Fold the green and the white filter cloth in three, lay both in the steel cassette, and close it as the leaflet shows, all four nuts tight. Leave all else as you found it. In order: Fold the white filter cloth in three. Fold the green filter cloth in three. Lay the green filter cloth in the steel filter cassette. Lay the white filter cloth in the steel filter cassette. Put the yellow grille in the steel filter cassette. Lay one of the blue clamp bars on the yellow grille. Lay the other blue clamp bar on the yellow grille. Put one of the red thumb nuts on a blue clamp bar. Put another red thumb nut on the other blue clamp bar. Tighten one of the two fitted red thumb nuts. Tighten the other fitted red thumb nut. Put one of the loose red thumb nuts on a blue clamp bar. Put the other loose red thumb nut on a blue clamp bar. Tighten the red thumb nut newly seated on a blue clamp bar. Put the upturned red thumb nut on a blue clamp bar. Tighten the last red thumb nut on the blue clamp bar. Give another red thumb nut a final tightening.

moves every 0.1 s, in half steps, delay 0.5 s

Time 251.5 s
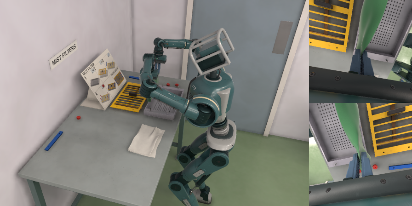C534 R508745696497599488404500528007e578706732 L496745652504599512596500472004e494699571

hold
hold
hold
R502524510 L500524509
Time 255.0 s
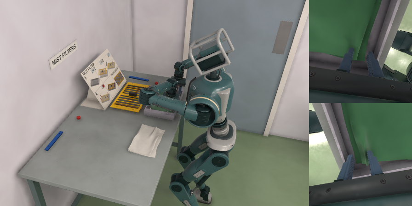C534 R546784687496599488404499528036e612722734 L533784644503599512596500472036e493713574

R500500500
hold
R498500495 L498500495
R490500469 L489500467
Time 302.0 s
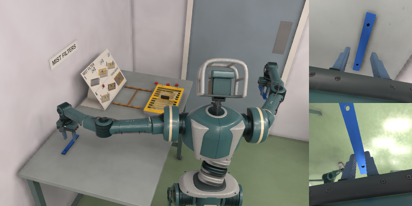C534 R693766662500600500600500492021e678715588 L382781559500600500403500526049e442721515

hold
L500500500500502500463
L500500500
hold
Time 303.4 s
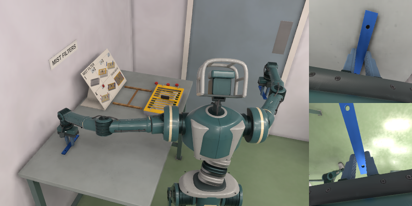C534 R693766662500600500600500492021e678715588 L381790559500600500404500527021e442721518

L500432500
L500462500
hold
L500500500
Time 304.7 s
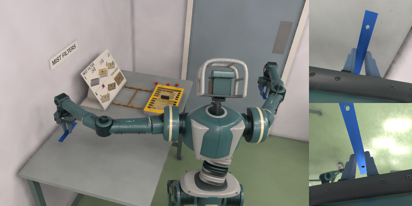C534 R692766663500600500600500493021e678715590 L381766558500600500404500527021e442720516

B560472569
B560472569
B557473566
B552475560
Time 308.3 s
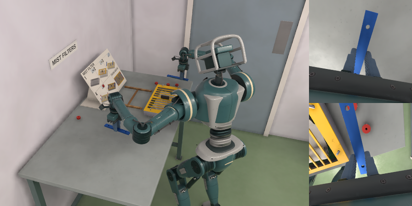C534 R553770716500600500536500593021e628715696 L451768570500600500553500585021e488719504

L564500557501588498500
L564500559501588498500
L562502558501586498500
L564502557501586498500
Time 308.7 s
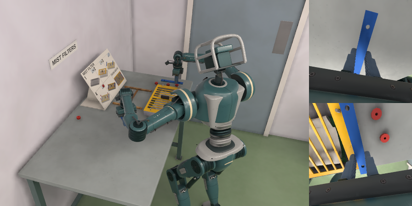C534 R545773710501600500527500596021e618717694 L465768582500600499593500536021e483720509

L564502557501586498500
L564502559501586498500
L562502558501586498500
L564502557501588498500e467502595
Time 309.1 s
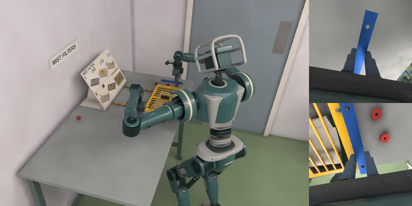C534 R545773710500600500527500596021e619717694 L478769594500600500596500473021e475721518

L564502557501588498500e474500602
L564502559503586499500e482498606
L560504557500584500500
L548512545500568500500
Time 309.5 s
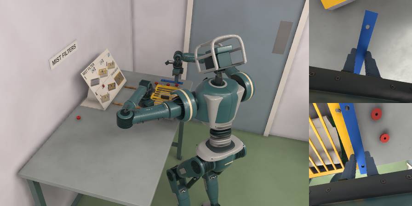C534 R545773710500600500527500596021e619717694 L492769606500600500561500421021e466721534

L535522531501546498500
L518518514501524498500
hold
hold
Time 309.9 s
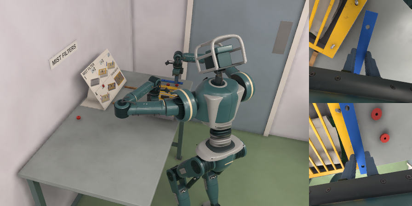C534 R545773710501600500527500596021e619717694 L505770618500600500502500400021e461722556

hold
hold
L500500500
R497500497 L500500504
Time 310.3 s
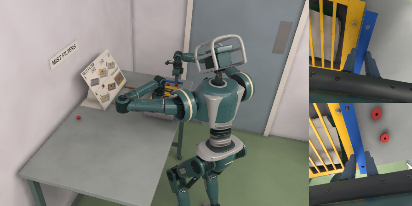C534 R545773710500600500527500596021e619717694 L511773624500600500472500404021e460724569

R495502491 L502500510
R493502490 L501500512
R495502491 L502502510
R495502491 L504502511
R495502491 L503500512
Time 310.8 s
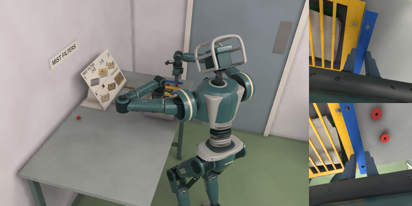C534 R545773710500600500527500596021e619717694 L511773624500600500473500404021e460724569

R495502491 L501500513
R495502491 L501500512
R495502491 L504500511
R495502491 L503500512
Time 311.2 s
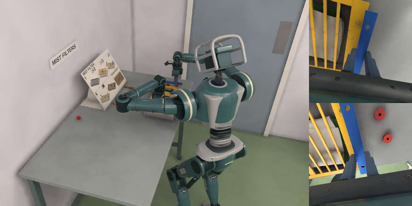C534 R544774708500600500527500596021e618717694 L512774626500600500473500404021e461724571

R495502491 L501500512502502501500
R496506494 L500502509
R497508497 L501508503500500500500
R498510499 L500510500
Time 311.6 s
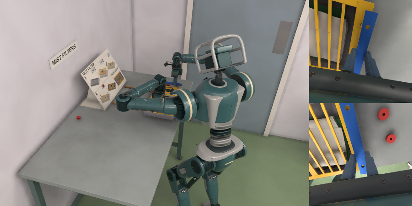C534 R543774706500600500527500596021e617717694 L512774629500600500473500404021e461724574

R500510500 L500512500
R500512500 L500512500
R502514501 L500512500
R502518501 L500512500
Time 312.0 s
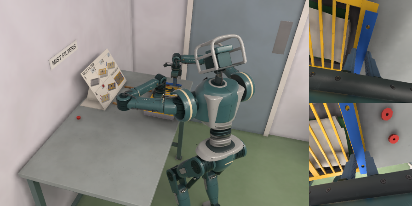C534 R542775705500600500527500596021e616718693 L513774631500600500472500404021e461724576

R499500502500500500500 L499500502
R500500500 L499494502
hold
hold
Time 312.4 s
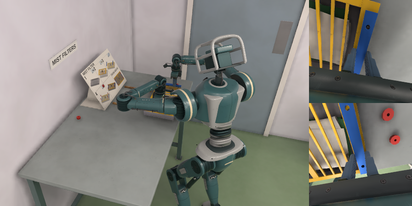C534 R542776705500600500527500596021e616719693 L513777631500600500472500404021e461726576

hold
hold
hold
R502502501
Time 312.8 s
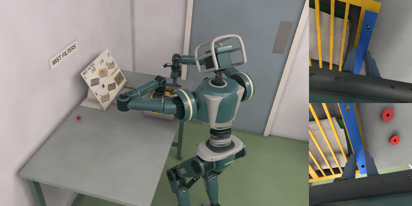C534 R542776705500600500527500596021e616719693 L513777631500600500472500404021e461726576

R502504501
R500506500
R500506500
L500500500
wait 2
R502508501
hold
R501506498
hold
R499506497
R498506499
hold
R497508501
R499506502
R498506504
R501506503
R504508502 L500500500
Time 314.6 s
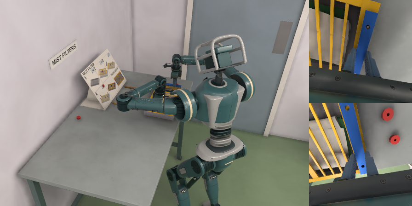C534 R542776705500600501527499596021e616719693 L513777631500600500472500404021e461726576

R505506502
R506506501
R505506498
R503506497
R500502500
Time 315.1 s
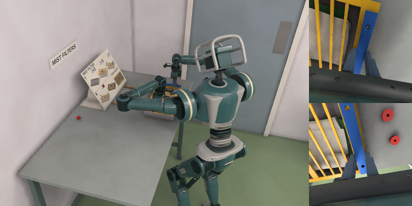C534 R541776705500600500527500596021e616719693 L513777631500600500472500404021e461726576

R499502502
R499504502
R500506500
R500506500
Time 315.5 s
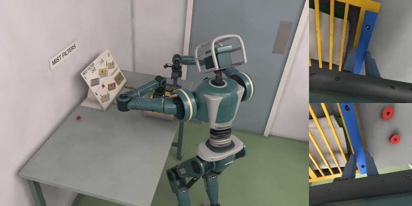C534 R542777705500600500527500596021e617719694 L513777631500600500472500404021e461726576

R500506500
R500506500
R500508500
R500506500
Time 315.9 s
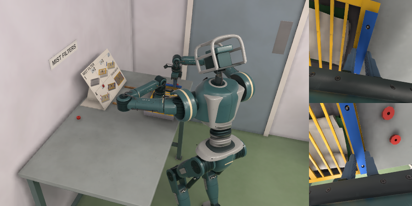C534 R542778705500600500527500596021e617719694 L513777631500600500472500404021e461726576

R500506500
R500506500
R500508500
R499506502
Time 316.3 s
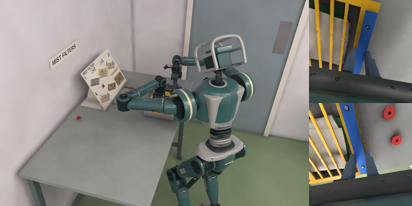C534 R542780705500600500527500596021e617720694 L513777631500600500472500404021e461726576

R499506502
R500508500
hold
R500510500499500502500
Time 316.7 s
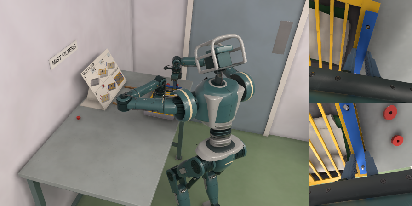C534 R542781705500600500527500596021e617721694 L513777631500600500472500404021e461726576

hold
R500508500498498499500
hold
hold
R500500500500500500500
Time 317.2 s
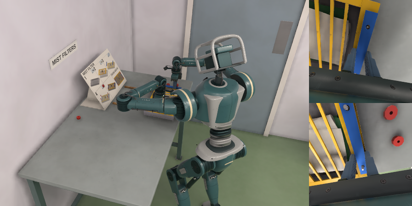C534 R542781705500600500527500596021e617721694 L513777631500600500472500404021e461726576

hold
hold
hold
hold
hold
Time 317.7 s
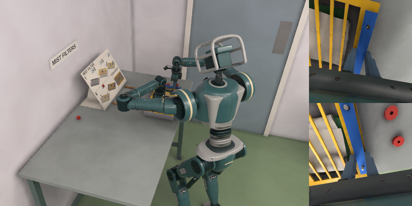C534 R542781705500600500527501596021e617721694 L513777631500600500472500404021e461726576

L500504500
L500508500
L500510500
L500512500
L500512500
L500512500
hold
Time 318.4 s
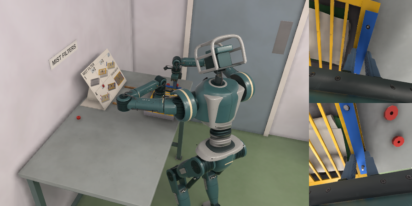C534 R542781705500600500527501596021e617721694 L513777631500600500472500404021e461726576

hold
hold
R500500500500500500512 L500502500499500502512
hold
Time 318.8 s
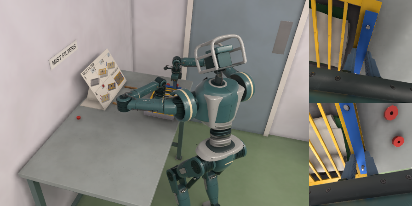C534 R542781705500600500527501596021e617721694 L513780631500600500472500404021e461727576

hold
hold
R499490502500500500509 L500490500500500500509
R500464500 L500462500
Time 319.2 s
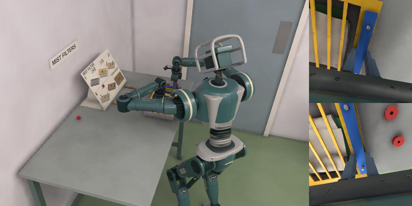C534 R542781705500600500527501596021e617721694 L513780631501600500472500404021e461727576

R501444503500494500504 L487444499501490498504
R504444511500480500500 L454452495504468495500
R507462525500462500500 L420472493505446493500
R511482540501440498500 L399488490504432491500
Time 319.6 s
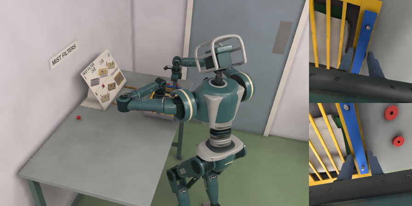C534 R542781705500600500527501596033e617721694 L513780631500600500472500404033e461727576

R514494552500422500500 L392498492505426489500
R516500557500414500500 L389500490507422490500
R517500556500414500500 L387500489506422492500
R516500553501414498500 L387500489506424492500
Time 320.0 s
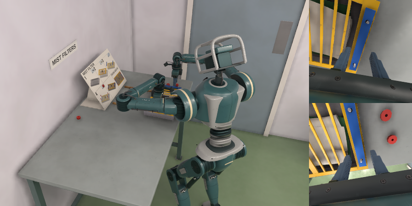C534 R543772706499600500521500598046e617717694 L509772630501600501482501402046e461724572

R514504552500416500503 L386500491506424492503
R512512547500424500500 L386500491506424492500
R508526536500442500500 L386500491506422492500
R504544519501468498500 L383500492508422492500
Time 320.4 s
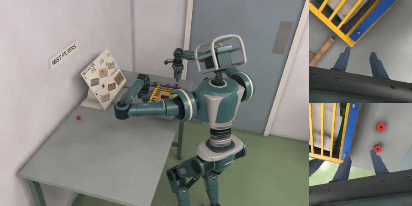C534 R545770716499600500470500595046e618716694 L487770629507599507534504406046e461724553

R503548508 L383500492508422497500
R501530503 L382500494510422502500
L381500493512420508500
L379500492511418509500
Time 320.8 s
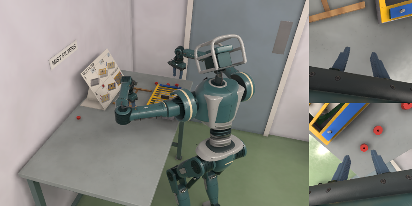C534 R548771727500600499422500563049e616718693 L463770627508598516579503438049e463723543

L379500492511418509500e495496517
L380500495511420509500e493496525
L379498492511418509500e488496536
L380500490511418509500e489502550
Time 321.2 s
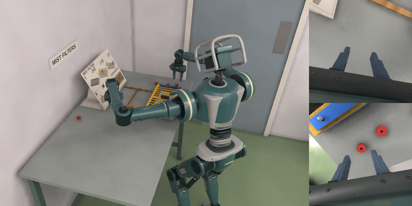C534 R549779730500600500414501551049e614721693 L438770625500597524600502492049e464723541

L380498490511418509500e490504563
L386502491511420509500
L405514493509432509500
L444540497506460507500
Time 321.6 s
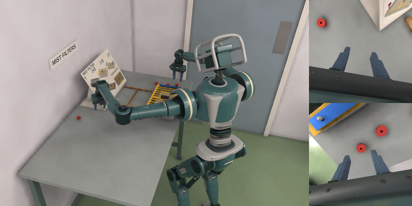C534 R549779730500600500414500552049e614721693 L412770623480594527587504549049e463723544

L478550499
L495532502
hold
hold
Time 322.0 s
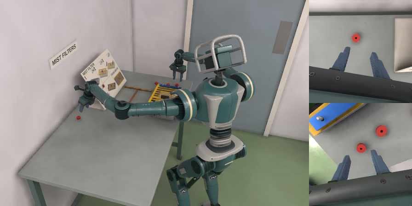C534 R549779729500600500414500552049e615721693 L387770620463591517544501590049e460723557

hold
L500500500
R500502500 L500502500
R498516499500498500500 L498512504500508500500
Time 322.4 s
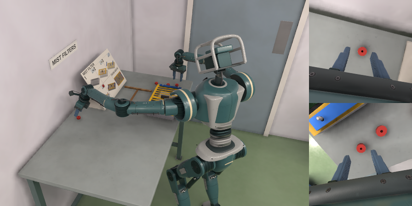C534 R549779729500600500414500552049e615721693 L380778619458590512527500596049e460726564

R496532498500494500500 L496526509498516499500
R496542498500492500500 L495536511498516499500
R496542500 L496538509500514500500
R498538499500496500500 L498534505500508500500
R498534499 L499530502500504500500
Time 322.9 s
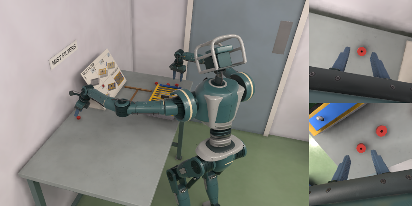C534 R549779730500600500414500552049e615722693 L380778619458590512527500596049e460726564

R500522500 L500520500
hold
L500502500
R502500501502500501467 L500500500500500500467
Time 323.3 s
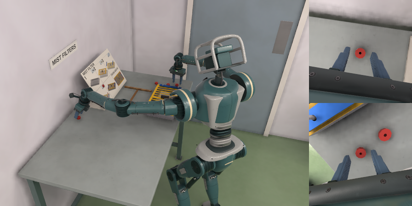C534 R548787729500600500412501548049e613725692 L379784621459590516537500593049e460729567

hold
hold
hold
hold
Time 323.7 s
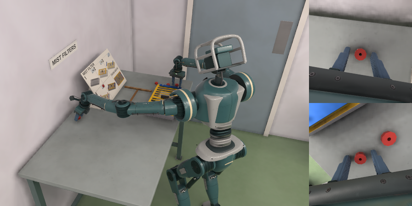C534 R548792729500600500412501547049e613728692 L379789622460590517539500592049e461731568

hold
hold
hold
R500472500 L508476497
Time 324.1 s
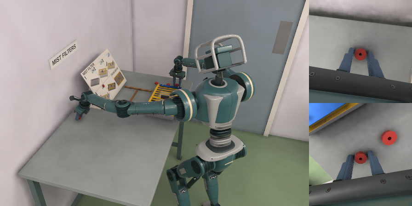C534 R548792729500600500412500547030e614728692 L379789622460590517539500592027e461731568

R500442500 L516450494
R500414500 L524424491
R501406498 L528416491
R501410498 L526420492501500498500
R501426498 L519436491
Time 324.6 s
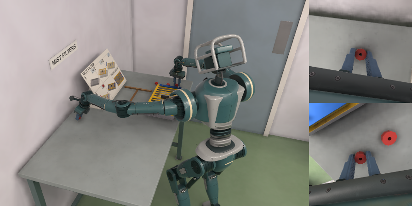C534 R548791729500600500412500547026e614728692 L379789622460590517539501592025e461731568

R500458500498500499500 L511464496
hold
hold
hold
